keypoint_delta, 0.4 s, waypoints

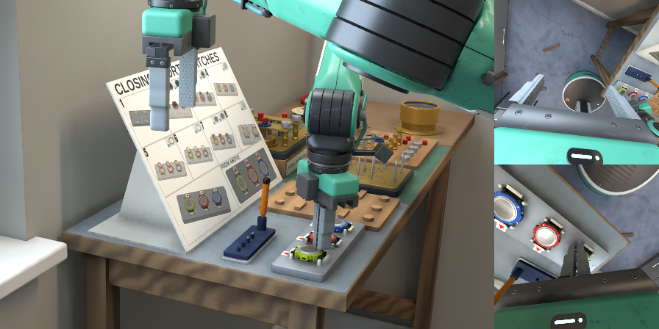R 140 504 1203, -1 100 0, 44 0 -90, 3. L -78 236 956, 0 100 0, 19 0 98, 110. Base. Camera 545, 1 30 95, 100 -4 0

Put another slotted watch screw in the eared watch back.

R500500500499501504503501496 L500500501 B501500500
